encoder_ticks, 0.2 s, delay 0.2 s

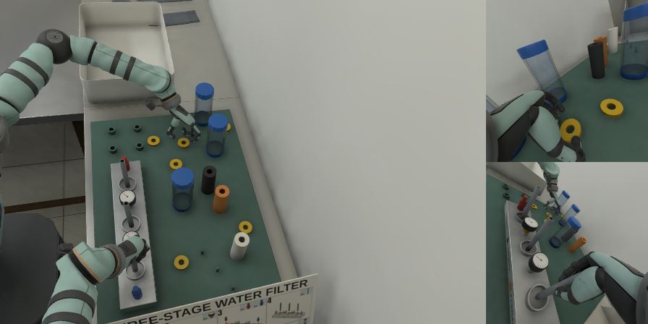R joints 143 74 -115 142 86 -50 86, 404 -92 134, 0 2 -100, 83 56 1, 6, tips 13 29 104, 18 49 105, 3 46 105. L joints 87 83 -88 86 150 -45 -6, 585 305 31, -17 -40 -90, -92 39 1, 32, tips 13 -9 92, 13 -69 91, 5 -37 63. Torso joints 169. Base. Camera 459 -421 985, 25 52 -81, 96 -25 14
3672,2892,738,3662,3024,1484,3026,6,13,29,104,18,49,105,3,46,105,3040,2994,1043,3025,3755,1538,1984,32,13,-9,92,13,-69,91,5,-37,63,169,0,0,2048

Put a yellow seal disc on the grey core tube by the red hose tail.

3672,2892,738,3661,3024,1484,3026,0,13,36,102,18,43,103,3,44,104,3034,2990,1046,3020,3760,1537,1978,32,13,-9,91,13,-70,91,6,-37,63,169,0,0,2048
